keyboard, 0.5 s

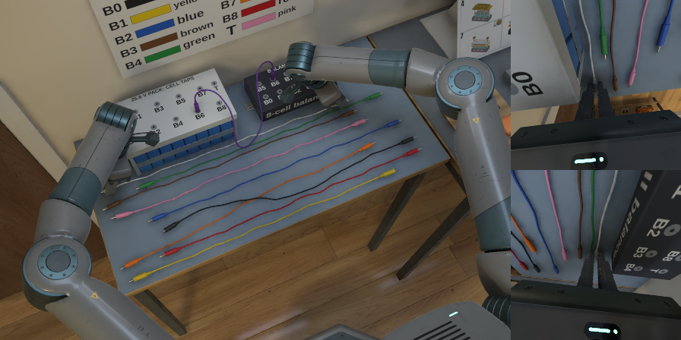R 200 1081 742, 46 87 19, -37 0 93, 9. L -387 1083 499, -31 94 -13, 40 0 -92, 9. Base. Camera 1101, -2 89 45, 100 3 0

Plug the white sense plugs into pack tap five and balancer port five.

R> a20 r63 s29 i4 e11 j19 x9 L> d44 r70 s9 i16 q11 l10 x9
